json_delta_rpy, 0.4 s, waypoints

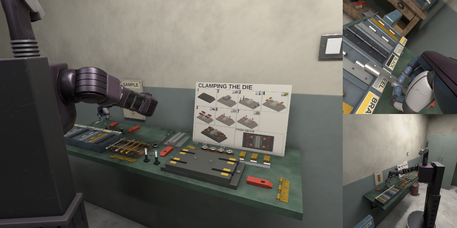R 553 -29 101, -2 7 -100, 53 85 5, 0, tips 15 29 90, 16 46 92, 6 37 53, -9 35 47, -18 35 43. Base. Camera -598 -399 469, 96 -1 -29, -2 -100 -5

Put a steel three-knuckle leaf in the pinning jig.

{"arm": {"position": {"x": -0.8, "y": 109.0, "z": -1.5}, "rotation": {"roll": 0.3, "pitch": 0.0, "yaw": 0.2}, "grip": 0.01, "thumb": {"thumb_x": 0.4, "thumb_y": 4.5, "thumb_z": -2.0}, "index": {"index_x": 1.0, "index_y": -6.0, "index_z": -4.0}, "middle": {"middle_x": 0.0, "middle_y": 0.0, "middle_z": -0.1}, "ring": {"ring_x": 0.0, "ring_y": 1.0, "ring_z": -1.0}, "little": {"little_x": 0.6, "little_y": -0.9, "little_z": 0.6}}, "base": {"forward": 0.0, "left": -0.1, "turn_left": 0.0}}
